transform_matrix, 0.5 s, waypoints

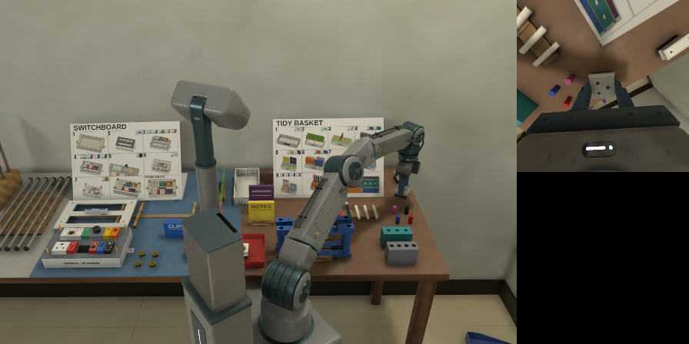R 715 186 72, 1 -1 -100, 89 46 0, 43. Base. Camera -478 -755 1064, 44 72 -54, 85 -53 -2
matrix: -0.463 0.886 0.005 0.715 0.886 0.463 -0.011 0.186 -0.013 -0.001 -1.000 0.072; gripper: 0.043
base: 0.000 0.000 0.000

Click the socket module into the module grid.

matrix: -0.493 0.870 0.005 0.648 0.870 0.493 -0.002 0.215 -0.004 0.003 -1.000 0.167; gripper: 0.033
